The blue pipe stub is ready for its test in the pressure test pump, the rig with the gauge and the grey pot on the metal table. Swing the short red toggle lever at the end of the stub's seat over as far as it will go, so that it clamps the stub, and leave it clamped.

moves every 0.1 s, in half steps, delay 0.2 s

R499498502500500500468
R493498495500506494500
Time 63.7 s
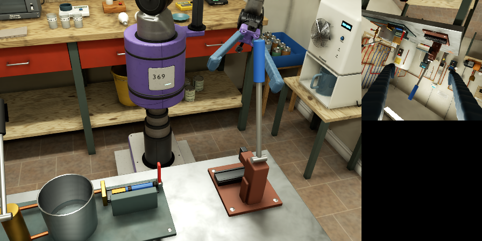C537 R552632480480507402595527482190e579516582

R485500485501518481460
R474504474503530467466
R467508469503538456460
R462508467503542450466
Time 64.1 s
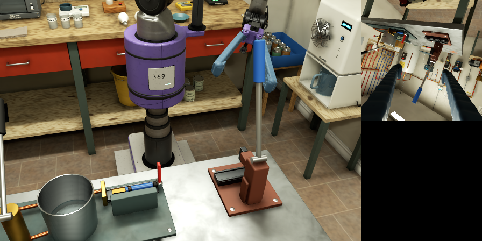C537 R550632478472510405595518474140e577514581

R462508465506542448460
R464508466506542448468
R464506466504540448460
R464508466502540447469
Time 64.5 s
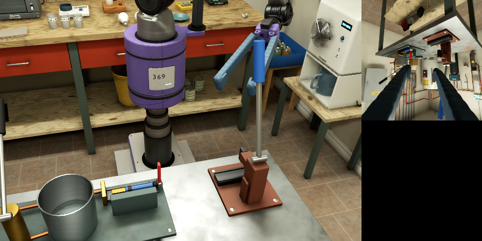C537 R542635470449528418581485444066e565505575

R462508467503540445460
R464510466501540444468
R462508465500540446500
R462508465500540448500
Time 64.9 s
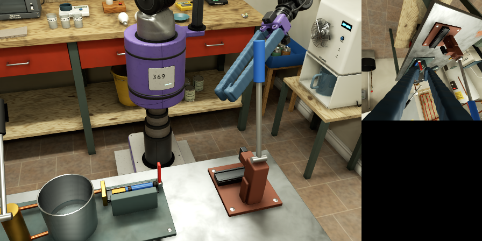C537 R535637462441552438548460422003e548496567

R462508465498540447500
R461508463496542446500
R460508460496542446500
R460510460495542448500
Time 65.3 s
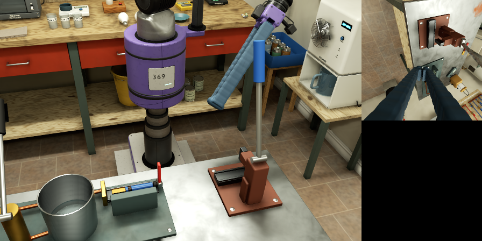C537 R526640453451576457495449414000e526488560

R460510460493542449500
R458510459490544451500
R457508457489546452500
R456508454489546452500
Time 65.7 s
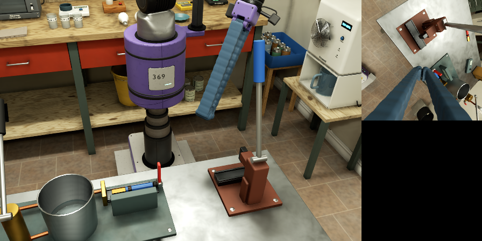C537 R518643445468589466455455423000e513485557

R455510451487546453500
R453510451486548455500
R453510451485548457500
R459508457485542463500
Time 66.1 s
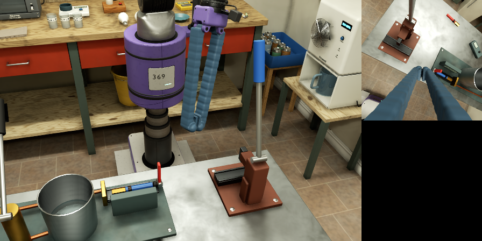C537 R508645434489594467418473450000e498483553

R467504469488532476500
R483500484493520486500
R493500495
hold
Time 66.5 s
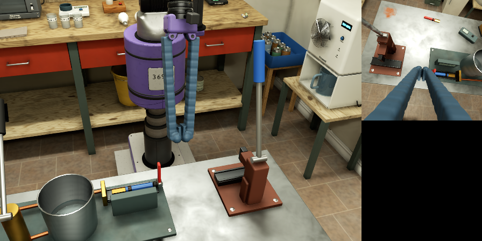C537 R500647425502592460403493479000e487483551

hold
hold
hold
hold
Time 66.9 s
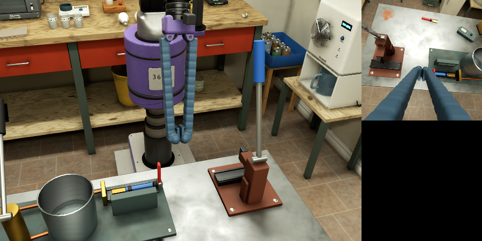C537 R500647425502591459402493479000e487483551

R501494503
hold
hold
hold
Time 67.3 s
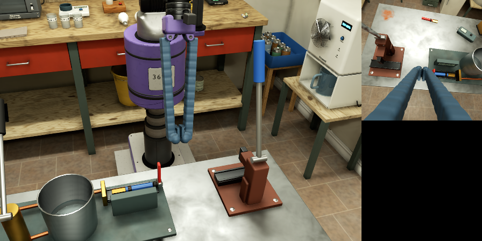C537 R500647425501591459402492479000e487483551

R499518491
R499540482
R495556474
R492556473
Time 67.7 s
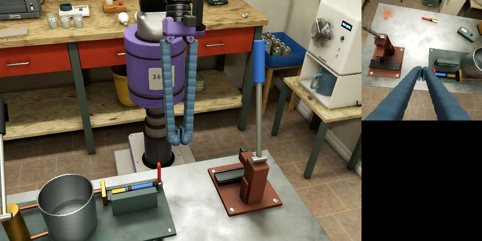C537 R500652423501592460402492479000e487485547

R486550475
R481542477
R475528483
R470514490
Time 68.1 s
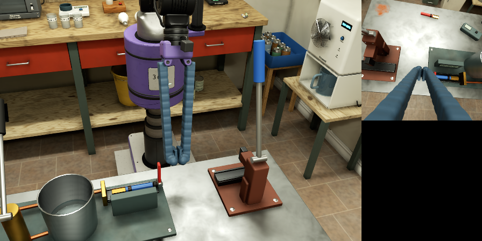C537 R497663417501592460402493479000e487492537

R470504494
R470502494
R470506494
R472508495
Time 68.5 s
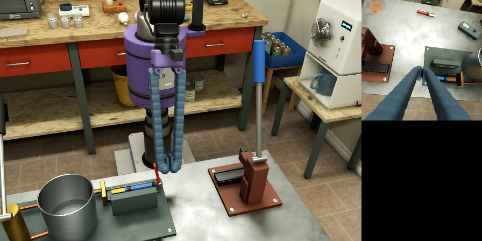C537 R491666414502591459402493479000e484494534

R474510496
R477510497
R482510497
R486508498
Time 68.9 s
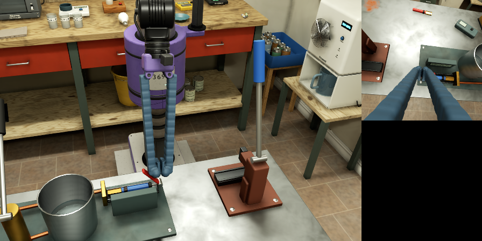C537 R486668413502591460402493479000e482495532

R490504498
hold
hold
R501490507
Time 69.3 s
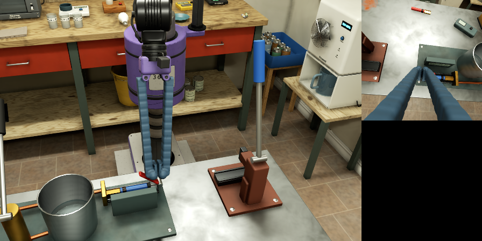C537 R485669413501591460402492479000e481496531

R510472517498500499519
R516446530
R515426538500498500540
R509416541502498501540
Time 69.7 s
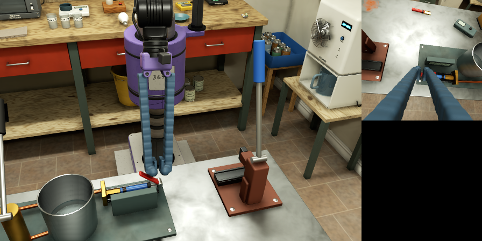C537 R486666415502591459402493480017e481494533

R506414539502500501540
R505422536502500501540
R501436529503500499530
R499458519
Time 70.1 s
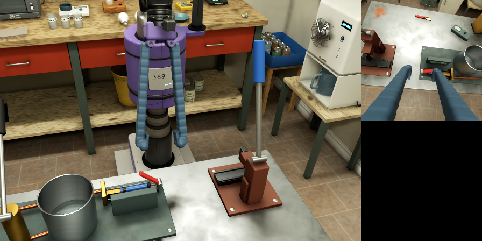C537 R488647424501591458403492479094e482482552

R499474513
hold
R499494502
hold
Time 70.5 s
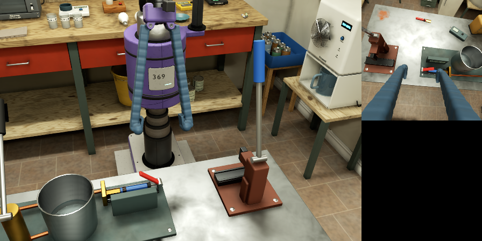C537 R488640427502591459403493479105e481480557

hold
hold
hold
hold
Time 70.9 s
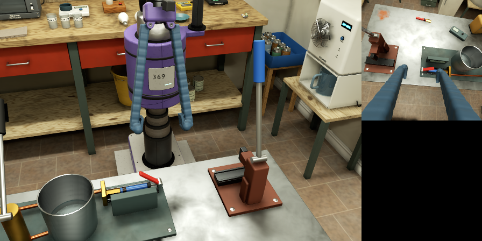C537 R488641427502591460403493479105e481480557

hold
hold
hold
hold
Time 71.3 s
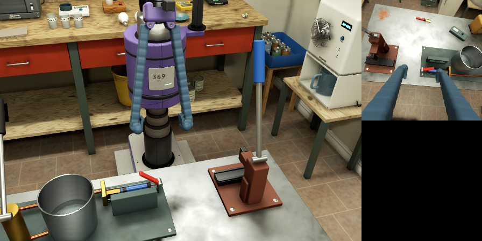C537 R488641427502591460403493479105e481480557

hold
hold
hold
hold
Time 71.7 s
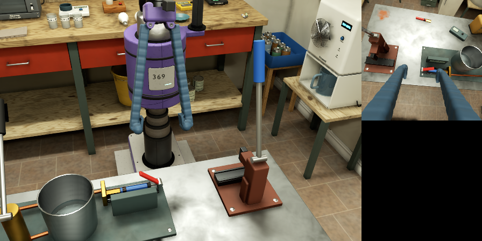C537 R488641427502591460403493479105e481480557

hold
hold
hold
hold
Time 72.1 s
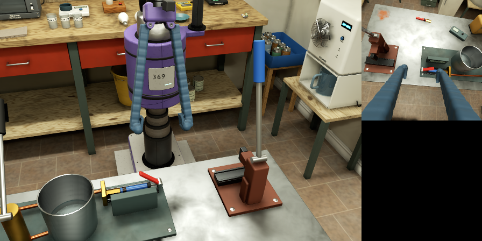C537 R488641427502591460403493479105e481480557

done
